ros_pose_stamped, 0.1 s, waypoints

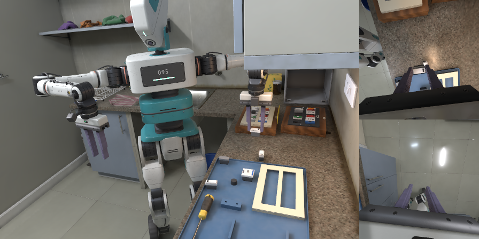R 420 -301 174, 0 0 -100, -61 -79 0, 46. L 346 368 139, 1 -1 -100, 53 85 0, 44. Base. Camera 1340 -59 666, -92 8 -39, 14 98 -11
right_pose: {position: {x: 0.4195, y: -0.3013, z: 0.1741}, orientation: {x: -0.947, y: 0.320, z: 0.001, w: 0.002}}
right_gripper: {position: 0.0456}
left_pose: {position: {x: 0.3464, y: 0.3682, z: 0.1385}, orientation: {x: 0.273, y: 0.962, z: -0.002, w: 0.007}}
left_gripper: {position: 0.0437}
base: {forward: 0.0000, left: 0.0000, turn_left: 0.000}

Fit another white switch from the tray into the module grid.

right_pose: {position: {x: 0.4198, y: -0.3008, z: 0.1742}, orientation: {x: -0.946, y: 0.325, z: 0.005, w: 0.002}}
left_pose: {position: {x: 0.2675, y: 0.4669, z: 0.1381}, orientation: {x: 0.263, y: 0.965, z: -0.001, w: 0.003}}
left_gripper: {position: 0.0338}
